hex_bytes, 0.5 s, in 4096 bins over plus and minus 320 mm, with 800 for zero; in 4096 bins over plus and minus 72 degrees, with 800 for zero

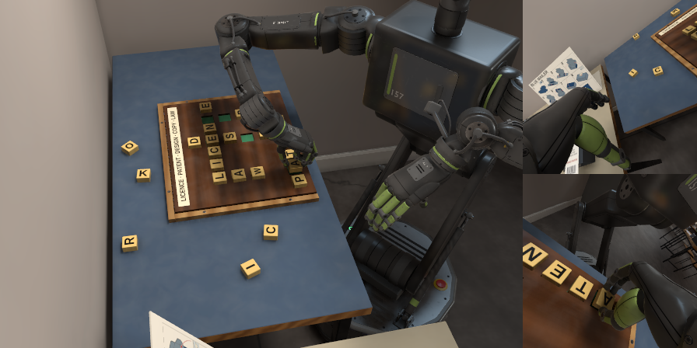R 93 969 1009, 0 100 0, 98 0 20, 29, tips 15 24 124, 24 68 125, 6 68 125, -10 42 56, -22 42 51. L 272 795 691, -1 100 -1, 95 1 32, 96, tips 15 12 123, 21 -106 124, 4 -106 125, -13 -107 122, -28 -104 102. Base. Camera 1016, 0 71 70, 100 0 0

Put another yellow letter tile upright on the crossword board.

8037FD8488068027F8DAB800800800800800800800800800800800800800800800800800800800800800000800800800800800800800800800800800800800800800800800800
